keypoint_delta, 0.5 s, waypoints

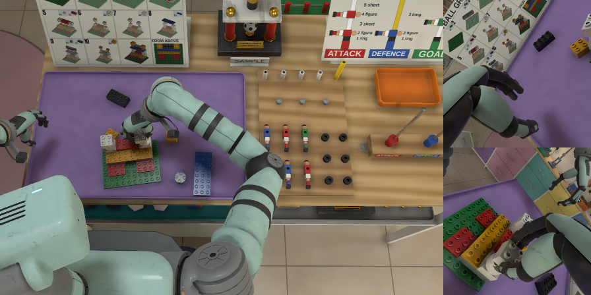R -217 1052 423, -1 100 -1, -99 -1 -15, 26, tips 13 19 104, 20 58 105, 5 58 105. L -481 1026 419, 0 100 0, -30 0 -95, 43, tips 12 -11 104, 20 -67 105, 5 -67 105. Base. Camera 1949, 0 94 35, 100 0 0

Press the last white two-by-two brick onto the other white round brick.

R503503502486499497515500502t501517496i499491498m499491497 L499500500500500495503500504t500500500i499499500m500500500 B499501500
